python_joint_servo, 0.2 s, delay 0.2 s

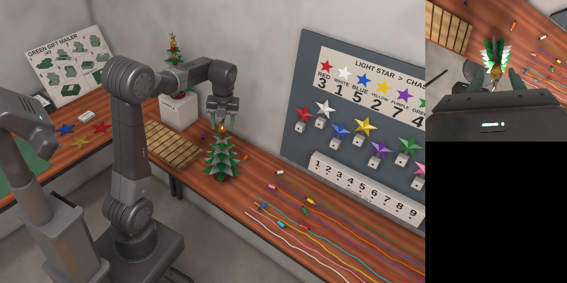R joints 2 20 84 0 76 154, 495 -82 270, 0 0 -100, 40 -91 0, 56. Torso joints 427. Base. Camera -365 -581 1112, 62 39 -68, 53 -85 0
arm.servo_j([0.037, 0.348, 1.464, -0.003, 1.333, 2.688])
arm.gripper.move(0.056)
torso.move(0.427)
base.move(0.000, 0.000, 0.000)

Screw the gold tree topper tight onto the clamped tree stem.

arm.servo_j([0.036, 0.346, 1.465, 0.000, 1.329, 1.793])
